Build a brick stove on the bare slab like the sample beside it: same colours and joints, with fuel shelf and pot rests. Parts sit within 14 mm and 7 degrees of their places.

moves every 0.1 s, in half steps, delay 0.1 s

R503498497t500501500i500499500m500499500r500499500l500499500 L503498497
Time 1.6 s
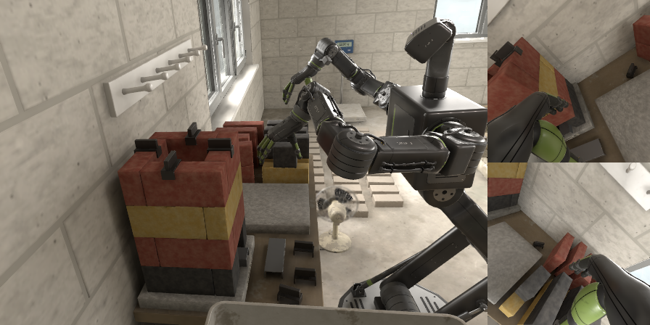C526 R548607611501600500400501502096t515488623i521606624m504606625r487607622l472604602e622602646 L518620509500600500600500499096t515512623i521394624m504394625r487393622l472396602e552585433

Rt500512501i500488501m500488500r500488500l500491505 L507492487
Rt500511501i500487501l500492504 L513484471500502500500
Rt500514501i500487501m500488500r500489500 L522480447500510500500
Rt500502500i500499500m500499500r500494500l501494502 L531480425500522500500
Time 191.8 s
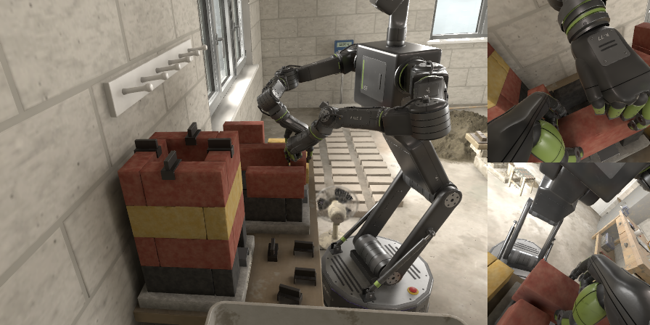C526 R539640566500600501599500486032t514514624i514577625m506545563r490543556l478542551e538589636 L536639541504595531599500487032t514486624i514422625m506455563r490457556l478458551e608579465

R498494496503498500500 L498502496504500501500
R499494499504498501500 L499500499
R499494499 L499500499503500500500
R499494499501500501500 L499500499503500500500
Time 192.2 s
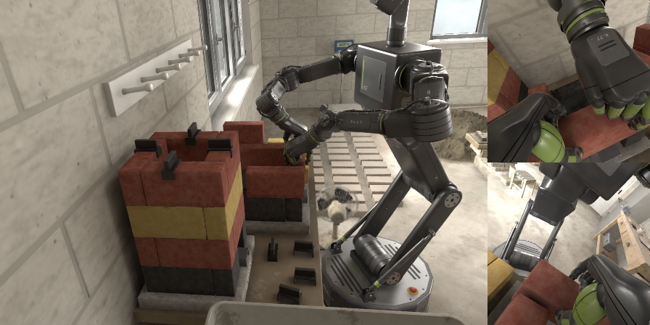C526 R538641565500600503599500486032t514514624i514577625m506545563r490543556l478542551e538590633 L535640540504594533599501487032t514486624i514422625m506455563r490457556l478458551e609579465

R499496499 L499502499
R500498500501500501500 L501504501
R503500503 L503504503
R504500501 L503504503
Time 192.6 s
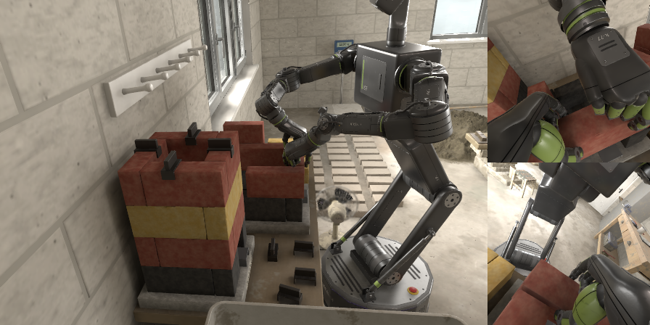C526 R537643565500600504599501486032t514514624i515577625m506545563r490543556l478542551e539590631 L535642539504594534599501487032t514486624i514422625m506455563r490457556l478458551e609580465

R503488503 L503494503
R503488503
hold
hold
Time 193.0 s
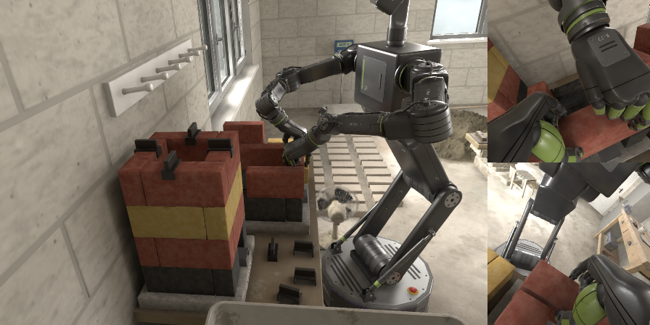C526 R537643565500600504599501486033t514513624i514577625m506545563r490543556l478542551e539590631 L535642539504594534599500487032t514486624i514422625m506455563r490457556l478458551e609580465

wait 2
Rt502530494i504471492 Lt504470493i504529492
R503498500t501515498i502486498 L503498503t502485498i502515498
Rt500499500i500501500 Lt500501500i500499500
Rt500498500i500503500 Lt500503500i500498500
Rt499497500i499505500 Lt500505500i500496500
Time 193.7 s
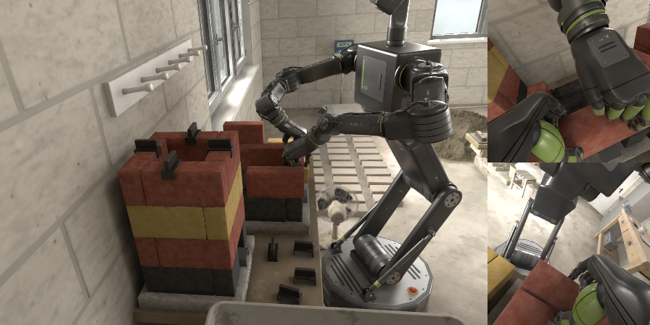C526 R537643564500600504599501486035t515511624i515578625m506545563r490543556l478542551e539590631 L535642539504594534599501487034t514487624i514420626m506455563r490457556l478458551e609581465

Rt500493500i500510500m500499503r500499502l500499502 Lt500510500i500492500m500501503r500502502l500501502
R502500504i500508500m500499506r501497504l500499503 Lt501507500i501491500m500501506r500503504
Rt501497500r500498506l501498506 Lt501503500i501496500r500502507l501502505
Rt500501500i500501500m500500506r500499504l500499504 Lm500500506l500501503
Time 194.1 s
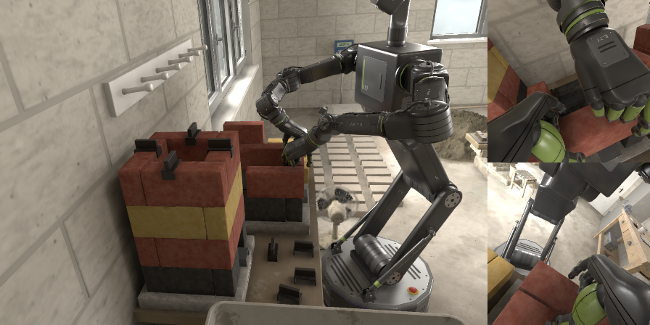C526 R538642564499600504599501486045t514505624i515586626m507544566r490541558l478541552e539590631 L535642539504594534599501487045t515495625i514413626m506456566r490459558l478459552e609581465

R502488504t500502500m500500506 L501486501t500498500i500502500m500500506r500500503l501503504
R502470504t500502500r500500502l500500502 L503468503r500500502l501502503
R500460506499500499500r500499503 L503458506497502500500r500500502l501501503
R500460511496504499500r500500502 L500460511497506500500r500500502
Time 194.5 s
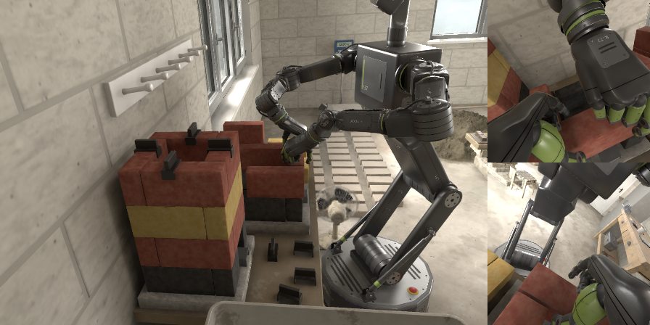C526 R537639565499600504599501486044t515506624i515587625m506544573r490540563l478540557e539589631 L535638539504594534599501487044t515493624i515413626m506456573r490460564l479462558e609579465

R503472514494508500500r500500502l501500502 L495470514493508502500r500500502
R503484514492512500500 L495482514489512500500l500499501
R506492514490514502500r500500502 L495490514487514502500
R508494512489514503500r500500501l500499501 L495494514486514503500
